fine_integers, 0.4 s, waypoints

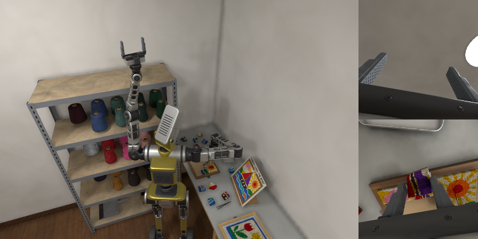R 353 -383 82, 1 0 -100, -93 -37 0, 43. L 110 142 1155, -8 -5 100, -58 81 -1, 110. Base. Camera -1068 -205 1473, 81 7 -58, 7 -100 -3
35349,-38277,8220,-26028,17581,-114,4339,11024,14181,115486,185,-967,6185,11000,0,0,0

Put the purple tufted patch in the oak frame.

32367,-31468,7720,-26203,17355,-25,3962,11033,14216,115483,252,-952,6228,11000,-3,-3,0
